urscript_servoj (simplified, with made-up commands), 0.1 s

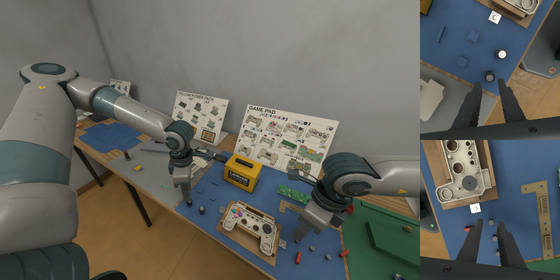R joints 108 38 -109 135 -86 74 -147, 427 -151 67, 0 1 -100, 87 -49 -1, 28. L joints 121 49 -123 140 96 -69 20, 407 236 80, 0 0 -100, -90 -44 0, 31. Torso joints 603. Base. Camera 137 33 545, 77 31 -56, 38 -93 0
right: servoj([1.8810, 0.6651, -1.9088, 2.3535, -1.4972, 1.2920, -2.5592])
right: rq_move(200)
left: servoj([2.1093, 0.8617, -2.1545, 2.4449, 1.6722, -1.2113, 0.3473])
left: rq_move(192)
set_torso([0.603])
set_base([0.000, 0.000, 0.0000])

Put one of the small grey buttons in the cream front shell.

right: servoj([1.8785, 0.6723, -1.9163, 2.3566, -1.5085, 1.2997, -2.5719])
set_base([0.000, 0.000, -0.0003])
